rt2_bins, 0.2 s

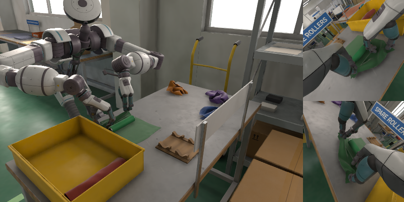R 698 -340 871, -1 0 -100, 82 57 -1, 37, tips 21 29 153, 29 87 154, 6 86 154. L 722 -191 911, 0 0 -100, -90 43 0, 0, tips 20 -49 154, 29 -60 154, 6 -62 154. Base. Camera 1516 -961 1465, -56 71 -42, 78 62 1

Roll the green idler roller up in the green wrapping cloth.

0 129 129 128 128 128 128 194 128 130 128 128 126 128 128 125 128 128 128 128 128 128 128 255 128 128 128 128 128 128 128 128 128 128 128 128
